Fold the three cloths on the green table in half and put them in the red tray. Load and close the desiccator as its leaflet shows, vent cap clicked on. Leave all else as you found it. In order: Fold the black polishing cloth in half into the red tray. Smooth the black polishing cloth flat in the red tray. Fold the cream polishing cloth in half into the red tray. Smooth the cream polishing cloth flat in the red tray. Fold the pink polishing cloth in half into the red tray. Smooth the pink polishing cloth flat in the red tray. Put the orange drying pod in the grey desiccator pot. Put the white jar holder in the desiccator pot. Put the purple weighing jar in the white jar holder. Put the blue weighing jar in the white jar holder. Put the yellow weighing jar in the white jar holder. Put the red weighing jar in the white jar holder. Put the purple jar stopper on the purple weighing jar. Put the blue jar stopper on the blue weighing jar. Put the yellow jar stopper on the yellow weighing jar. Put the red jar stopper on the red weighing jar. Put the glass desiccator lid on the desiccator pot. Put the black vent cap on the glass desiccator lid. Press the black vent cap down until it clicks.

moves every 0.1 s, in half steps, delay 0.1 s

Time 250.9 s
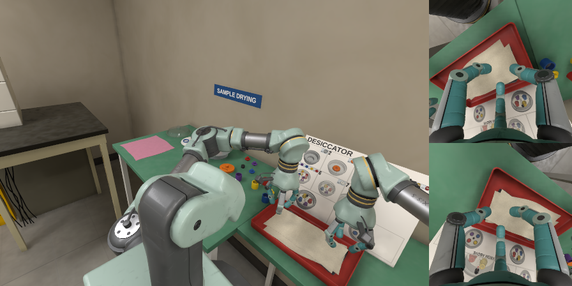C526 R594627353500600501435499576043t500470647i525514647m475515647e609577285 L560627389500600499435501576042t500529647i525486646m475486647e495580413

R489508504509500509500 L500508484493500492500t500525500i523486500m477486500
R486510503512500509500 L499510482491500491500
R486510503513500511500t500498500 L501510481490500490500
R486510503514500513500 L500510479488500491500m496498499
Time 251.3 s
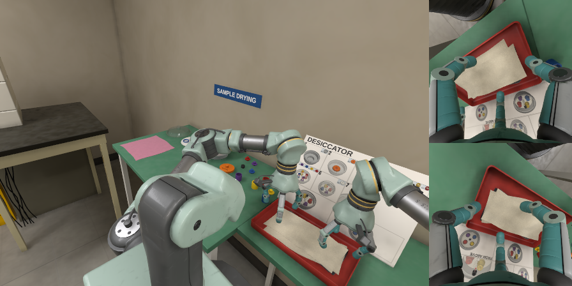C526 R593629354495600506435493576079t500453647i541524647m459523647e611581283 L560629387504600496435506576100t500559647i550471647m450471647e494583415

R484510504514500513500 L500512479488500491500
R483510503514500513500 L498512480490500490500t500501500
R483510503513500511500 L501510481490500490500
R486510503514500513500e512548489 L501510481490500490500
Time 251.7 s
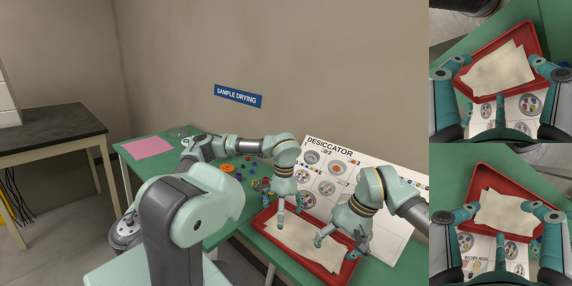C526 R590631356488598514436481575080t500452647i542524647m458524647e613587281 L561631384510599489435515575107t500561647i553469647m447469647e492589416

R484512504514500513500 L501510481490500490500e497540506
R484510504514500513500 L498512480490500490500e492540507
R486510503515500510500 L498514480488500491500
R488512502513500511500 L499514482488500491500
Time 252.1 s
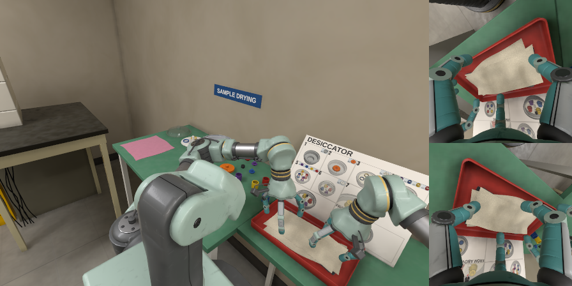C526 R587633357481596522438470573080t500452647i542524647m458524647e615595278 L561633381516597483437524574108t500562647i553469647m446469647e490595418

R488510502514500513500 L500510484490500490500
R489514501513500511500 L499512487491500491500
R492516502511500508500 L499516489494500494500
R492518502 L499520489
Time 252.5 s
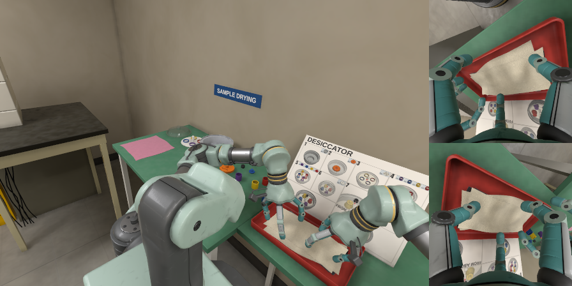C526 R585636358474592530441460570080t500452647i542524647m458524647e617602275 L561636378521595476438532572108t500562647i553469647m446469647e487601419

R492520502 L500522491499500498500
R493522499 L501522493
R495524498 L500522496
R496522497 L499522498
